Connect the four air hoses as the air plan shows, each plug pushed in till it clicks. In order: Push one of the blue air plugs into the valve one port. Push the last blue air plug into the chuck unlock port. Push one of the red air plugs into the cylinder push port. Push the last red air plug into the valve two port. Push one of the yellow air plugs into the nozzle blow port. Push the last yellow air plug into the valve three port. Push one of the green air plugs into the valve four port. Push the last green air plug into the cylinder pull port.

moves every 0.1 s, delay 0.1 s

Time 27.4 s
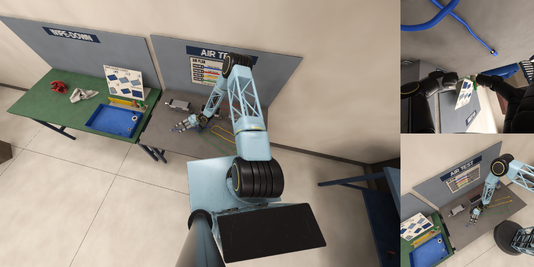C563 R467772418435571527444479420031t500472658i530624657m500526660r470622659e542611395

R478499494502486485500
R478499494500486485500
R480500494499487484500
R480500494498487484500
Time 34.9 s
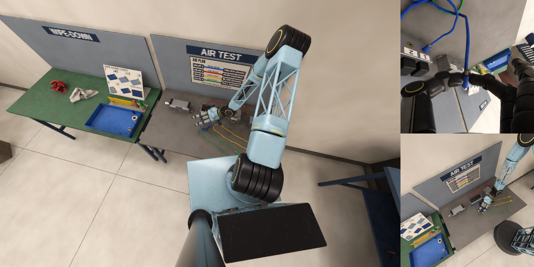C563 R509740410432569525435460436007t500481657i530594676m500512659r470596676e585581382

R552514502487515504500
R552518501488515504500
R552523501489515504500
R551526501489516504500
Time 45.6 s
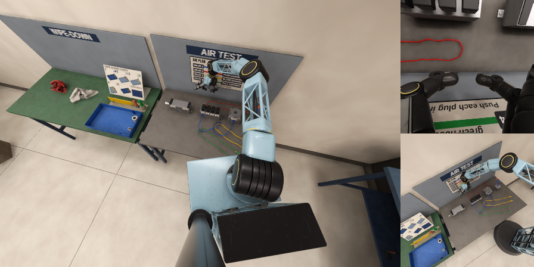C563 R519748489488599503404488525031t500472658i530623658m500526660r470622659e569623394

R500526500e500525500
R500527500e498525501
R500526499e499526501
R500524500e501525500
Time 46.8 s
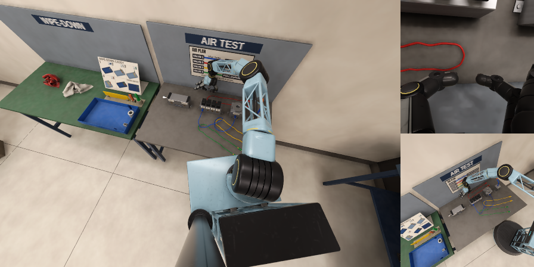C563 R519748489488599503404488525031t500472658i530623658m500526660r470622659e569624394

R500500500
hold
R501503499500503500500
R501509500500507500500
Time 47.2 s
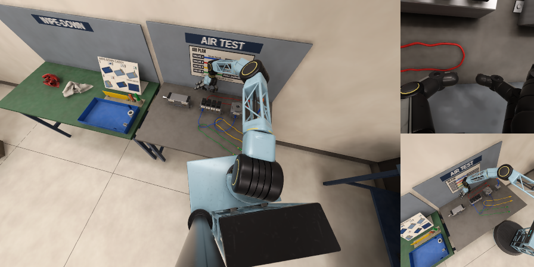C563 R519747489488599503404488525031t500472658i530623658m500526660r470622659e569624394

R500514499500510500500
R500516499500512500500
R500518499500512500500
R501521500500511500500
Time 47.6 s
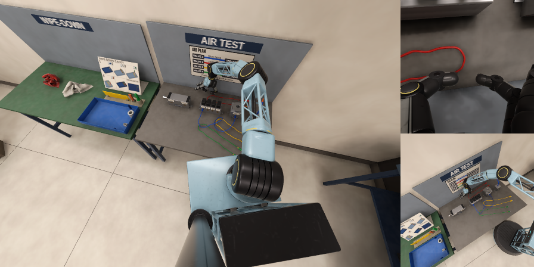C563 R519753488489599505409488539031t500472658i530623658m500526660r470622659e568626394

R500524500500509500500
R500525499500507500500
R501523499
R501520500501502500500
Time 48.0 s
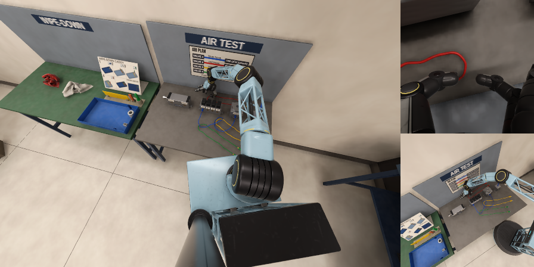C563 R520763488489599505414488549031t500472658i530623658m500526660r470622659e565632394

R500517500e499516499
R499514500
R500511499
R500507501
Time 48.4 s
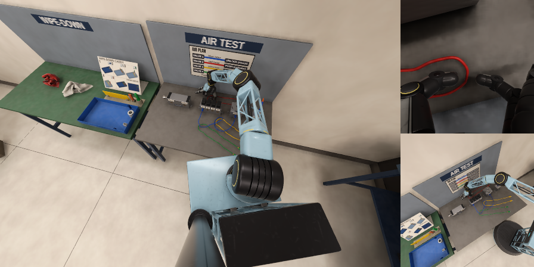C563 R520769488489599506414488550031t500472658i530623658m500526660r470622659e564638393

R500505500
hold
hold
Rt500501500i500501499m500498500r500503498
R500500500500499500500t500504500m500495500
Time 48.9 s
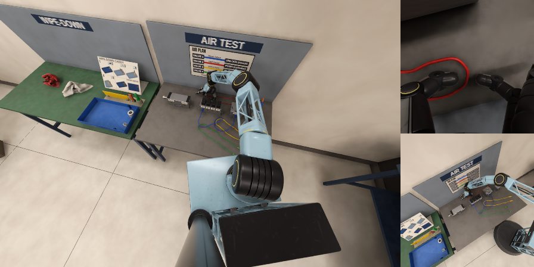C563 R520771488490599506414488550031t500472658i530623658m500526660r470622659e563640393

Rm500495500
Rt500504500m500495500
Rt500503500m500495500
Rt500503500m500495500
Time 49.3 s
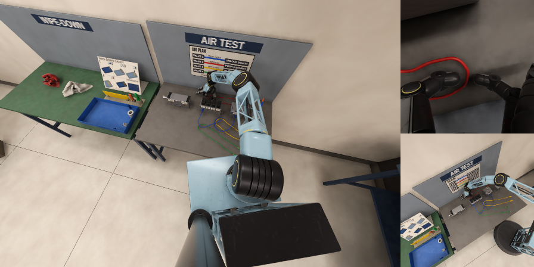C563 R520771488490599506414488549023t500475658i530622660m500521660r470624657e563640393

R500500500500499500500t500503500i500503497m500495500
Rt500504500m500495500
Rt500504500m500495500
Rt500504500m500495500
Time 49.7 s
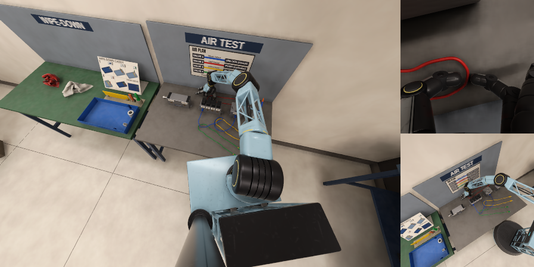C563 R520771488489599506413488549014t500478658i530622660m500515660r470624657e563640393

Rt500504500m500495500
R500499500500499500500t500505500m500495500
R500494499t500505500m500495500
R500487500t500505499m500495499
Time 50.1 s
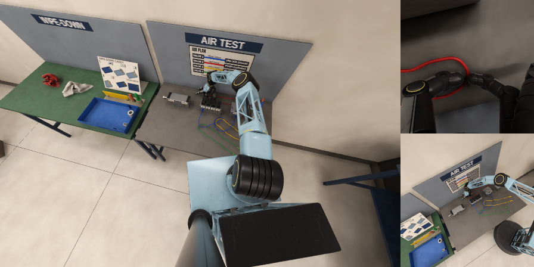C563 R520770488489599506413488548003t500483659i530621660m500509661r470624657e563639393

R501477500t500505499m500494499
R501468500t500505499
R502457499t500505499
R503449498500501501500t500504497i500503497m500494496r500499501
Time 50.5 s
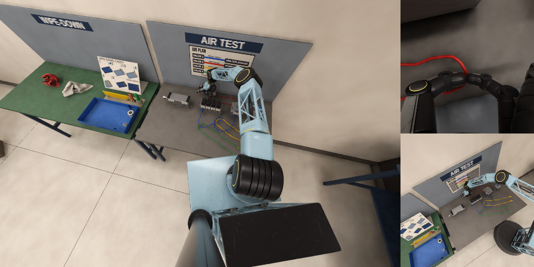C563 R520760488490599506413488548000t500486659i530621660m500507661r470624657e567628394

R507444497500501503500t500510493i500499500m500484489r500494505e525456496
R510443496501500504500t500515489i500496503m500476482r500493506e533457491
R514443494501500506500t500517488i500494505m500474480r500492506
R516443493501500507500i500495504r500492506
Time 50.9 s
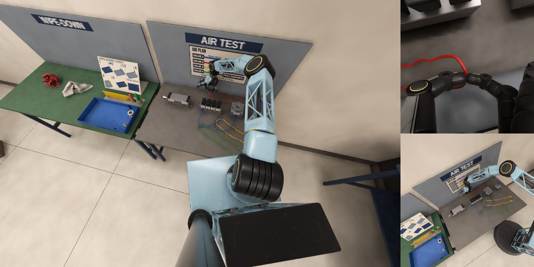C563 R522741487487599508414485548000t500487659i530617664m500506661r470620660e575614392

R519444491501500508500i500496503r500492506
R521446491502500509500i500496503r500492505
R523447490502500510500r500492505e547472476
R524447489502500510500r500492505e548476473
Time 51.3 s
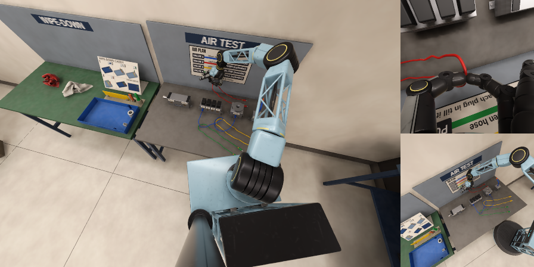C563 R529719484477597511416475547000t500487659i530611668m500506661r470611667e591597385

R524448488502500510500i500498501r500492505e548481471
R524448489503500511500t500517488r500492505e547484469
R525448489503500511500r500492504
R526447489503500511500i500497501
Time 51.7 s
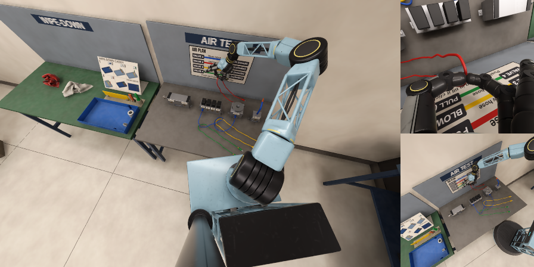C563 R538698480465592516420462546000t500487659i530607671m500506661r470602673e609588374

R525448488502499511500i500496502r500496502
R524448489502499511500i500495503m500474481r500497501
R524448489502500511500i500494503e536498468
R525448489503500511500e534500469
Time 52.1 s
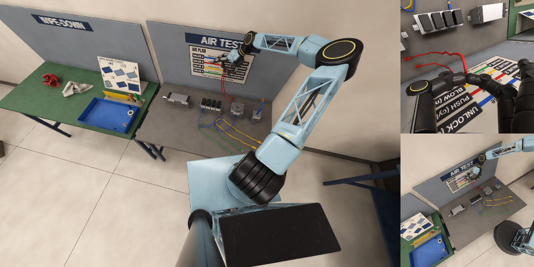C563 R549674475451585520427448544000t500487659i530603673m500506661r470595676e627581358

R525448489503500511500t500518487m500474480
R525448490503500511500i500497501
R524447490503500511500i500496501
R524448489503499511500i500496501
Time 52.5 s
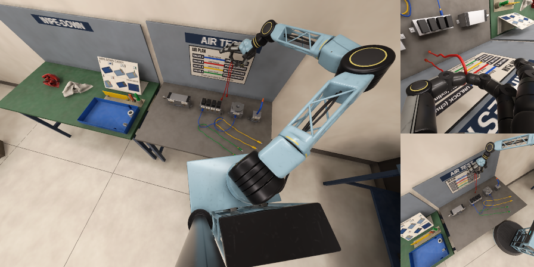C563 R557655471441578523434438542000t500487660i530598675m500505661r470594676e636580348

R523451489503499511500i500498501e522507475
R522456491502500510500e519509479
R518462493502500508500
R514470493502499506500t500517488m500476482
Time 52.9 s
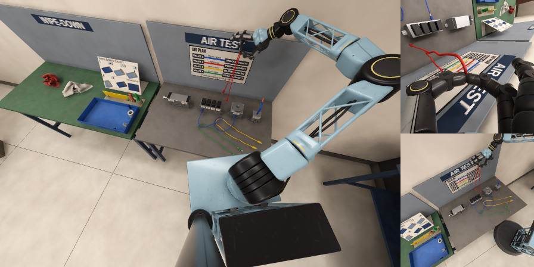C563 R566635467431568526443427539000t500488659i530595676m500503660r470594676e645580338

R503482487504496503500
R495494480507494499500
R487499471509491496500t500517489
R485500464511489494500
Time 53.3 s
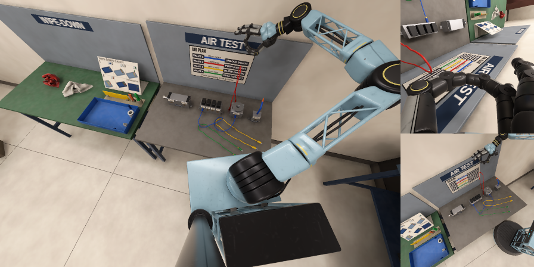C563 R569627461428563527444423532000t500488658i530595676m500504660r470594676e649581331

R483499461513487493500t500507496i500507497m500494495r500507497
R484500462512487493500i500511495r500511495e512499475
R489499475508492496500t500509495i500512494m500491493r500512494
R496500490t500516489i500504497m500479484r500505497
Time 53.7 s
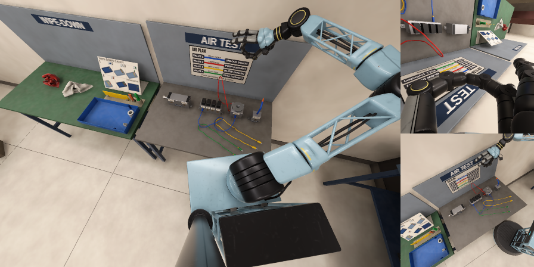C563 R562627447430566527434425509000t500488659i530600674m500506660r470600674e653578321

R500501500500499500500t500517489i500499500m500477483r500497501
Rt500516489i500496502r500494503
Ri500493504m500477484r500493504
R497499493501498499500t500515490i500493504r500494503
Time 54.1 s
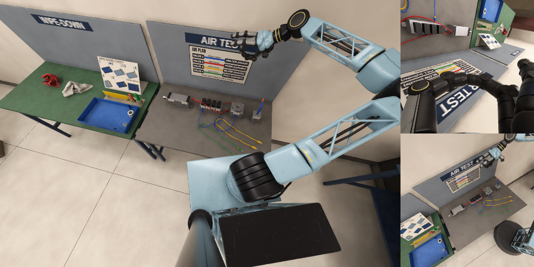C563 R561627444430566527433426505000t500489658i530603672m500506659r470601673e654579319

R491500479506493496500i500494503r500495502
R485500465511489494500
R481499458513487493500i500498501r500498501
R476501458513486493500i500498500
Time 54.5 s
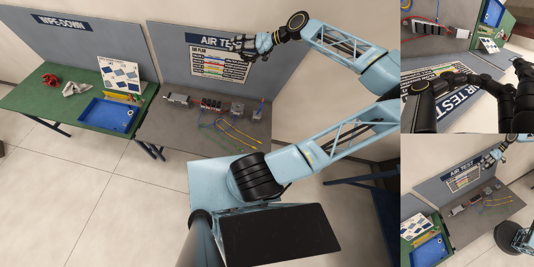C563 R558627437430567526429429494000t500489658i530596676m500506659r470595676e656578315

R466504462512486494500
R458507466510488495500i500499500
R451509472508491496500e495493506
R447511480505493498500e490490516
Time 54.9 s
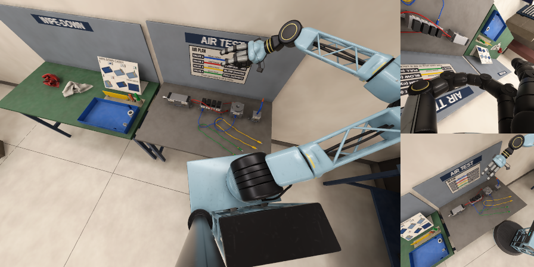C563 R546629421432569525427439469000t500489658i530594676m500506659r470595676e657575308

R444513488503496500500e484487525
R444514494501498500500e479482530
R443513496
R443513497500500501500
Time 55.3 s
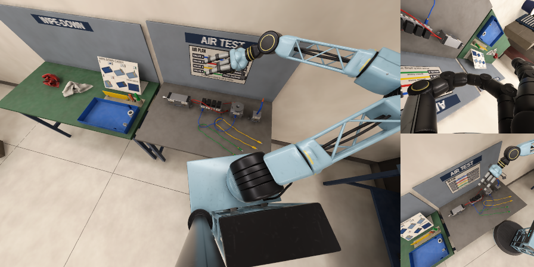C563 R524634415432569525428443461000t500489658i530595676m500506659r470594676e651569317

R443514498
R443514499500500501500
R443515498500500501500
R444516498500500501500
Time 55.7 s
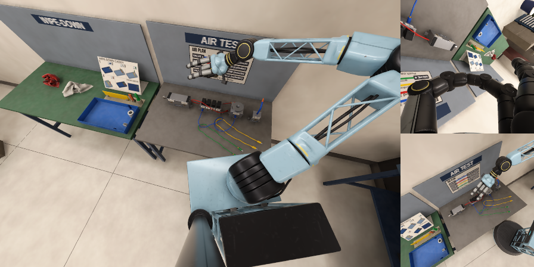C563 R501640414431569524428442461000t500489658i530595676m500506659r470594676e637560331

R445519498500500501500
R450524499
R458534500
R467541499
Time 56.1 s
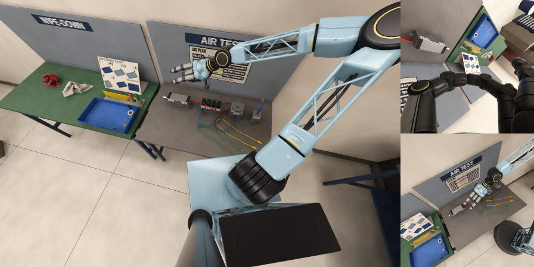C563 R479648413430568523429441461000t500489658i530595676m500506659r470594676e618551346

R474544497
R478544495
R477540494500500500500
R474536493e446495522
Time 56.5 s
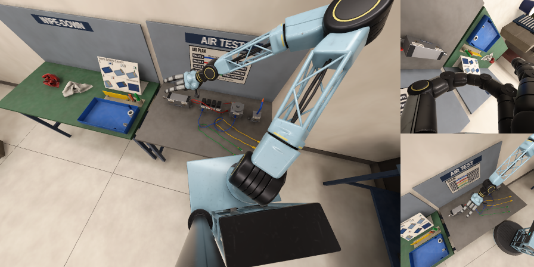C563 R467665411430568523430441461000t500489658i530595676m500506659r470594676e597546357

R471534492e445499522
R467534490e445504522
R463535489e447511524
R462537489
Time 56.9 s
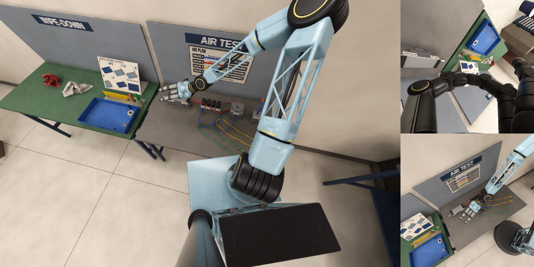C563 R456679408430567523430440461000t500489658i530595676m500506659r470594676e578547366

R461537488
R459538487
R458538487499500500500
R458539487
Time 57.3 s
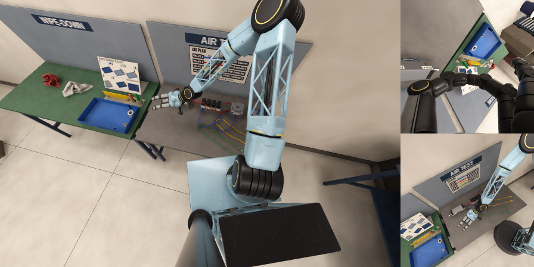C563 R440694403430567523430440461000t500489658i530595676m500506659r470594676e556554375

R459539487
R458538486e443528510
R458539486e446530508
R459539487e447532505
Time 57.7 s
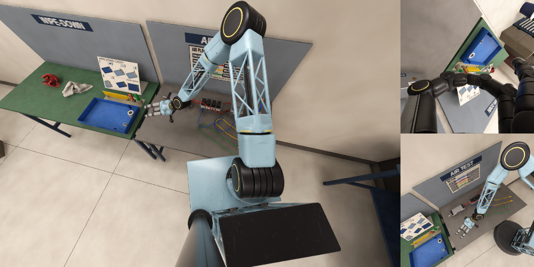C563 R421712397430568521430440461000t500489658i530595676m500506659r470594676e529569383

R459539486500500499500e449533503
R458538486
R458538486
R459539486
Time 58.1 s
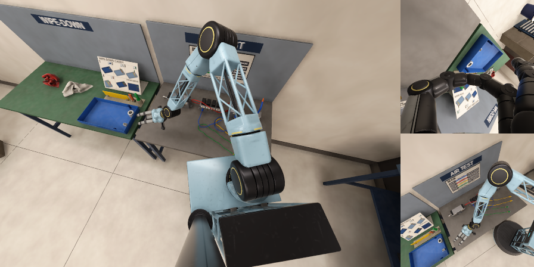C563 R406726392430568521430440461000t500489658i530595676m500506659r470594676e514580383

R459539486499500500500
R459539486
R460539488499500499500
R462540488499500497500
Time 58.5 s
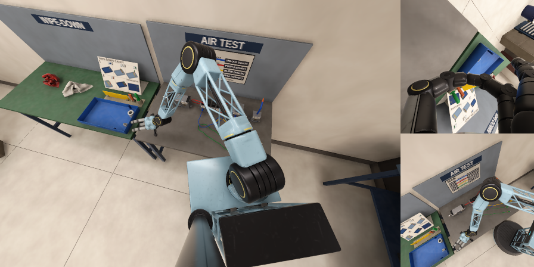C563 R389742387430568520430440462000t500489658i530595676m500506659r470594676e497595381

R465539489499500495500e457529481
R474535491498501492500
R483530495497501490500
R492522498497500491500
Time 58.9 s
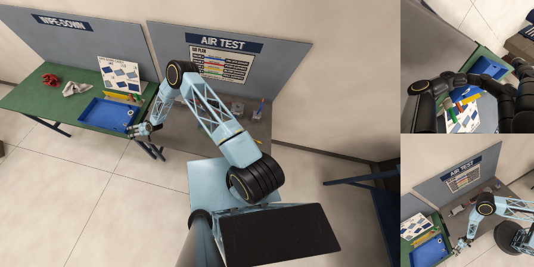C563 R375759382436575518425445464000t500489658i530594676m500506659r470594676e476608372

R497515500498500492500
hold
hold
hold
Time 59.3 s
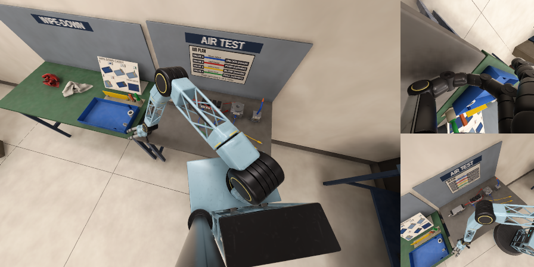C563 R374765382443580516421451465000t500489658i530594676m500506659r470594676e470608367

hold
R500498500
R500491500t500512492i500504499m500482487r500504498
R502481501t500499496i500514493m500497495r500515492
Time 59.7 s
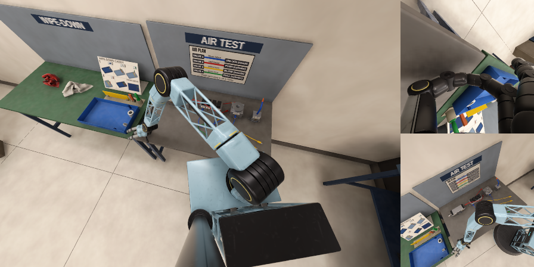C563 R374765382443580516420451465000t500489658i530594676m500506659r470594676e470608367

R509471507501502502500t500487499i500525485m500514500r500522487
R518468514501503504500t500483501i500521486m500520501
R529470523501504506500i500515489m500518503r500516489
R537475530502505508500i500509492r500511491e554491533
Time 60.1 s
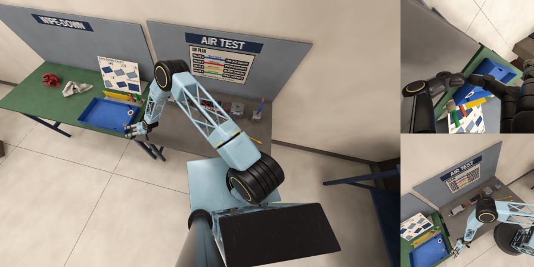C563 R378753386441578519421448467018t500478657i530618663m500519659r470615665e478597372

R542480534502506509500
R543483535502506510500t500498500
R543484535501506510500r500505496
R544485535501506509500r500505496
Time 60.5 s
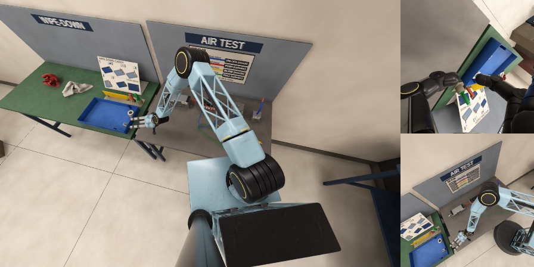C563 R392746397435571526424441471030t500472658i530624657m500525660r470620661e496596381

R544485536500506507500e565505522
R544485535499506506500r500503497
R543485536499506504500
R543485536499505503500
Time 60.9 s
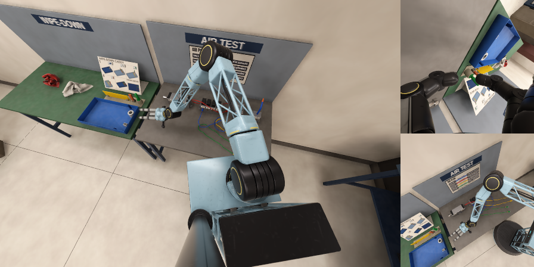C563 R409739412431565532428434477030t500472658i530625656m500525660r470624658e520598390

R542484536498505501500
R543485536497506499500
R543484536495506496500
R542484536494507493500
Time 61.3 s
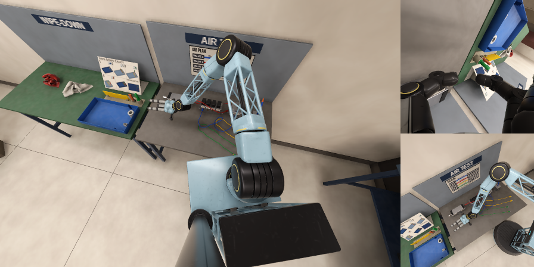C563 R427733426432564536428433485030t500472658i530625656m500525660r470625657e538593392

R542483537493507489500
R541484535492507486500
R538484534491507484500
R536485533491507483500
